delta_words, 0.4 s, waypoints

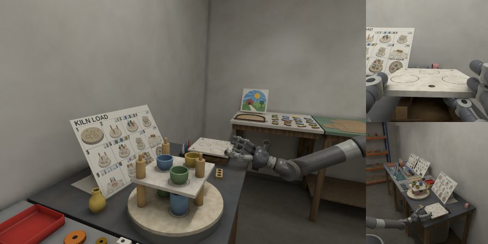R 250 367 955, -90 -23 38, 39 1 92, 128, tips 0 -75 176, 30 75 178, 0 76 178, -30 40 177. Base. Camera 441, 0 24 97, 100 -2 0

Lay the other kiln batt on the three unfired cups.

R left 46 up 108 near 108 tipleft 2 close 1t500499500i500500500m500499500r500505500 B500500500
